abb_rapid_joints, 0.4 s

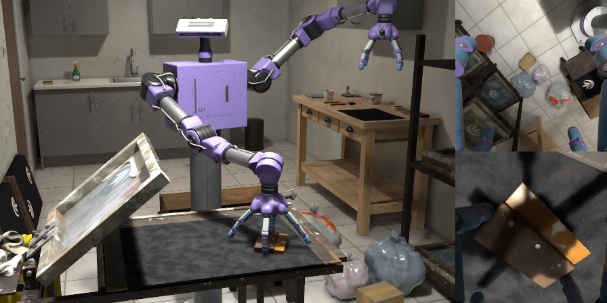R joints 57 -14 33 27 -109 85, 752 -85 22, 1 0 -100, 79 -62 1, 143, tips 0 -83 180, 136 0 166, 0 80 181, -136 0 165. L joints 1 131 71 -98 130 -151, 432 662 578, 0 0 -100, 0 -100 0, 195, tips 0 110 179, 110 0 179, 0 -110 179, -110 0 179. Camera 2273 -979 795, -87 42 -25, 44 90 -1
T_ROB_R: MoveAbsJ [56.7,-13.8,32.9,27.5,-109.4,84.9], vmax, fine, tool0;
T_ROB_R: g_MoveTo 143.4;
T_ROB_R: Set_thumb [0.0,-82.6,180.2];
T_ROB_R: Set_index [136.2,0.0,165.7];
T_ROB_R: Set_middle [-0.1,80.4,180.9];
T_ROB_R: Set_ring [-136.4,0.1,165.2];
T_ROB_L: MoveAbsJ [1.0,130.7,71.1,-97.9,129.6,-151.3], vmax, fine, tool0;
T_ROB_L: g_MoveTo 195.4;
T_ROB_L: Set_thumb [0.0,109.8,178.8];
T_ROB_L: Set_index [109.9,0.0,178.8];
T_ROB_L: Set_middle [0.0,-109.9,178.8];
T_ROB_L: Set_ring [-109.9,0.0,178.8];

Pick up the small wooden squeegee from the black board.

T_ROB_R: MoveAbsJ [56.5,-13.9,34.2,28.6,-111.3,85.7], vmax, fine, tool0;
T_ROB_R: g_MoveTo 128.4;
T_ROB_R: Set_thumb [0.0,-52.1,176.2];
T_ROB_R: Set_index [125.8,0.0,172.4];
T_ROB_R: Set_middle [-0.1,36.0,172.4];
T_ROB_R: Set_ring [-123.4,0.1,173.5];
